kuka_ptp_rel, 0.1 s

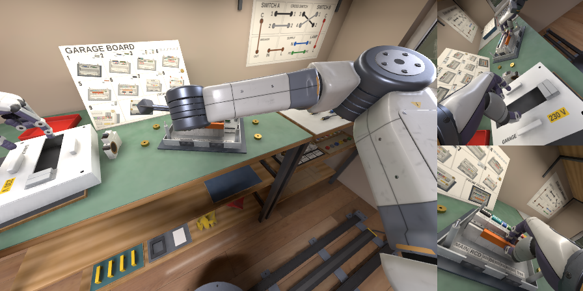R joints 113 12 -95 109 53 -96 104, 547 36 75, 39 -3 -92, 91 -15 39, 5, tips 14 38 124, 24 58 126, 7 59 125, -10 43 56, -22 42 51. L joints 112 86 -80 92 123 -95 -42, 424 443 118, 2 -2 -100, -51 86 -3, 37, tips 15 -11 125, 15 -82 126, 6 -44 74, -10 -40 66, -21 -39 59. Torso joints 467. Base. Head -2 41. Camera 132 -3 337, 75 -3 -66, -4 -100 0

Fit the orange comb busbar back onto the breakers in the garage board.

R: PTP_REL {A1 -0.01, A2 -0.03, A3 -0.01, A4 -0.08, A5 0.01, A6 0.04, A7 -0.05}
R: GRIP(0.0)
L: PTP_REL {A1 -0.02, A2 -0.04, A3 -0.02, A4 -0.08, A5 0.00, A6 0.00, A7 -0.04}
